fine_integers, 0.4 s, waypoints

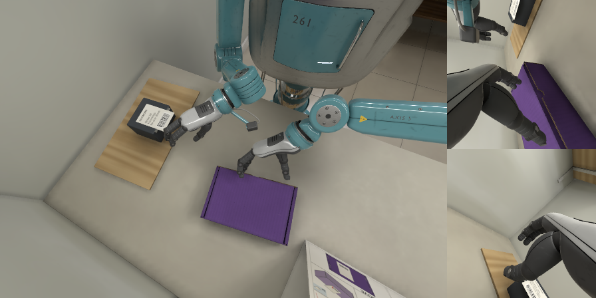R 482 -252 163, 37 -45 -82, 59 -56 57, 58, tips 15 10 124, 21 83 125, 4 83 125. L 494 -21 124, 51 11 -85, -22 98 0, 96, tips 15 12 123, 21 -106 124, 4 -106 125. Base. Camera 641 -24 657, -31 -22 -93, -35 93 -10
48203,-25228,16308,23458,9800,2356,5766,1519,1030,12419,2069,8280,12502,421,8313,12496,49363,-2077,12370,-2824,25778,766,9600,1479,1227,12296,2138,-10578,12421,400,-10604,12506,0,0,0

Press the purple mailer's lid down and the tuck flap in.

51283,-22876,16240,24209,13282,2951,5759,1528,1051,12396,2065,8301,12503,424,8320,12492,47988,-1317,12426,-2593,23983,1064,9528,1482,1254,12291,2133,-10604,12425,410,-10514,12510,-32,0,-1
